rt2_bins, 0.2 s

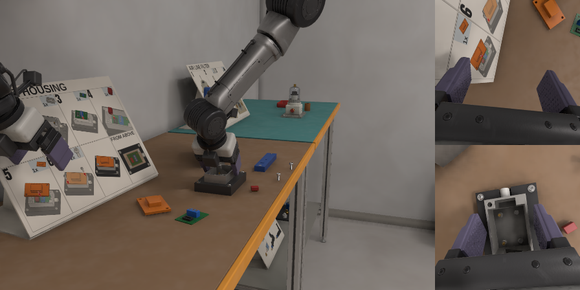R 313 -264 51, 51 -33 -79, -54 -84 0, 68. L 105 116 157, 51 -35 -79, -57 -82 0, 94. Base. Camera -659 -42 347, 95 -21 -24, -21 -98 -1

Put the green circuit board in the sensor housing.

0 128 128 138 128 128 128 180 128 128 128 128 128 128 0 128 128 128
